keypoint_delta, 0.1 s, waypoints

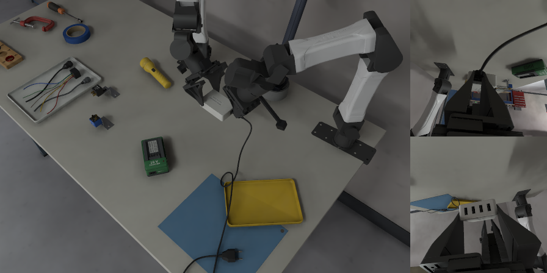R -12 783 756, 49 71 -50, 70 1 71, 66. L 79 782 684, -42 82 39, -70 -3 -71, 17. Camera 1713, -2 79 61, 100 3 0

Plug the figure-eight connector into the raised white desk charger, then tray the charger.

R500500499507500508493500494 L499500500508500508494499493
